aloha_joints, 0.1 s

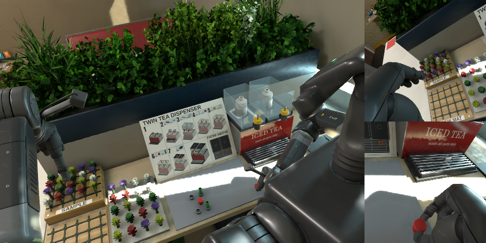R joints 67 30 -114 129 25 -112 169, 325 -136 849, 27 15 -95, 55 -83 3, 8, tips 15 30 124, 16 61 125, 7 44 64, -10 41 57, -22 41 52. L joints 10 114 21 94 111 -80 12, 377 464 1313, 0 0 -100, -100 0 0, 96, tips 15 12 123, 21 -106 124, 4 -106 125, -13 -107 122, -28 -104 102. Torso joints 345. Base. Camera -143 393 1670, 74 -36 -56, -51 -85 -13
[0.175, 1.988, 0.359, 1.634, 1.934, -1.399, 0.204, 1.00, 0.015, 0.012, 0.123, 0.021, -0.106, 0.124, 0.004, -0.106, 0.125, -0.013, -0.107, 0.122, -0.028, -0.104, 0.102, 1.178, 0.521, -1.991, 2.258, 0.444, -1.947, 2.944, 0.08, 0.015, 0.030, 0.124, 0.016, 0.061, 0.125, 0.007, 0.044, 0.064, -0.010, 0.041, 0.057, -0.022, 0.041, 0.052, 0.345, 0.000, 0.000, 0.000]

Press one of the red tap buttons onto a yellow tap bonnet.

[0.175, 1.989, 0.359, 1.634, 1.934, -1.399, 0.205, 1.00, 0.015, 0.012, 0.123, 0.021, -0.106, 0.124, 0.004, -0.106, 0.125, -0.013, -0.107, 0.122, -0.028, -0.104, 0.102, 1.264, 0.602, -1.950, 2.327, 0.484, -1.915, 2.846, 0.00, 0.017, 0.049, 0.119, 0.019, 0.044, 0.119, 0.007, 0.045, 0.063, -0.011, 0.042, 0.056, -0.021, 0.041, 0.051, 0.345, 0.000, 0.000, 0.000]
